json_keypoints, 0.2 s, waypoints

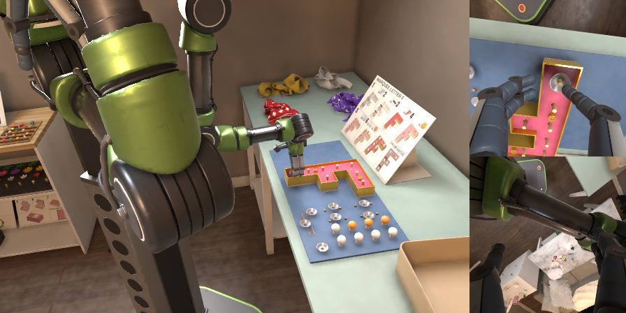R 234 -343 1600, 0 0 -100, 100 0 0, 126, tips 0 -75 146, 12 74 147, -12 74 147. L 241 465 879, 1 -2 -100, -57 82 -2, 38, tips 0 30 145, 12 -26 147, -12 -24 147. Base. Camera 624 -626 1736, -42 71 -56, 89 45 -9
{"right": {"points": [234.2, -342.5, 1719.7, 160.7, -342.5, 1600.0, 306.8, -342.6, 1599.4], "thumb": [0.0, -74.8, 145.6], "index": [11.5, 73.6, 146.7], "middle": [-11.5, 73.6, 146.7]}, "left": {"points": [239.2, 467.2, 999.3, 224.4, 488.9, 878.7, 257.6, 441.5, 880.0], "thumb": [0.0, 29.9, 145.1], "index": [11.5, -26.0, 146.5], "middle": [-11.5, -24.2, 146.6]}, "base": [0.0, 0.0, 0.000]}

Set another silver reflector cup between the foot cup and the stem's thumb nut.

{"right": {"points": [234.2, -342.9, 1719.6, 160.8, -342.9, 1599.8, 306.9, -342.9, 1599.4]}, "left": {"points": [279.7, 409.9, 999.8, 267.0, 432.1, 879.1, 296.4, 383.0, 880.6], "thumb": [0.0, 27.6, 145.0], "index": [11.5, -26.2, 146.5], "middle": [-11.5, -26.7, 146.6]}}
